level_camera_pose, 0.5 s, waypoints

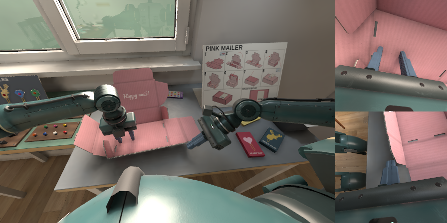R 83 385 214, -68 72 -15, -23 -1 97, 0. L -168 413 262, 0 100 2, 97 0 24, 39. Base. Head -15 45. Camera 428, 0 70 71, 100 0 0
R521596304432572485477499597000 L458603316500600502597500524039 B500500500 E500500

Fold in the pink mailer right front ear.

R509593315450586489478499597000 L457608315500600501597500524040 B500500499
